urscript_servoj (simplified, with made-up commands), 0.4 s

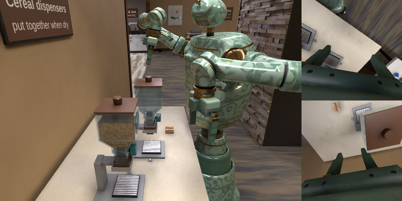R joints 130 24 -88 114 152 -118 149, 372 -68 1194, 20 -6 -98, 33 95 1, 50. L joints 33 93 -20 131 134 -114 78, 324 390 1039, 0 0 -100, 0 100 0, 110. Torso joints 330. Base. Camera 647 899 1375, -26 -89 -37, -96 29 -3
right: servoj([2.2769, 0.4208, -1.5290, 1.9944, 2.6549, -2.0519, 2.6048])
right: rq_move(138)
left: servoj([0.5839, 1.6283, -0.3425, 2.2911, 2.3441, -1.9894, 1.3575])
left: rq_move(0)
set_torso([0.330])
set_base([0.000, 0.000, 0.0000])

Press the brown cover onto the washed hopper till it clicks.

right: servoj([2.2709, 0.4401, -1.5376, 2.0207, 2.6483, -2.0457, 2.6051])
left: servoj([0.5831, 1.6268, -0.3422, 2.2917, 2.3433, -1.9915, 1.3598])
set_base([0.000, 0.000, 0.0001])
